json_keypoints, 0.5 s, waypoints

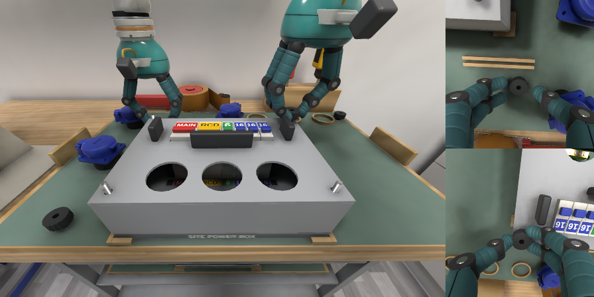R 446 -113 105, 3 2 -100, -19 98 1, 15, tips 0 -16 145, 12 16 146, -12 16 146. L 531 142 47, 0 0 -100, 0 100 0, 32, tips 0 25 146, 12 -24 146, -12 -24 146. Base. Head 0 37. Camera 194 0 217, 80 0 -60, 0 -100 0
{"right": {"points": [442.4, -116.0, 225.3, 449.3, -130.5, 105.1, 442.7, -96.5, 105.6], "thumb": [0.0, -16.0, 144.7], "index": [11.5, 15.6, 146.0], "middle": [-11.5, 15.9, 146.0]}, "left": {"points": [531.0, 142.4, 166.6, 531.1, 168.1, 46.5, 531.0, 115.9, 46.6], "thumb": [0.0, 25.1, 145.8], "index": [11.5, -24.1, 146.5], "middle": [-11.5, -24.2, 146.4]}, "base": [0.0, 0.0, 0.000], "head": [-0.002, 0.648]}

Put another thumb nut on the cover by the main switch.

{"right": {"points": [442.6, -116.0, 222.8, 447.8, -123.4, 102.7, 444.1, -103.7, 103.0], "thumb": [0.0, -6.2, 141.0], "index": [11.5, 9.0, 143.3], "middle": [-11.5, 8.8, 143.3]}, "left": {"points": [531.0, 143.3, 152.3, 530.7, 162.0, 32.3, 530.6, 123.8, 32.4], "thumb": [0.0, 15.1, 143.3], "index": [11.5, -16.8, 145.4], "middle": [-11.5, -17.0, 145.4]}, "base": [0.2, 0.1, 0.000], "head": [-0.002, 0.646]}
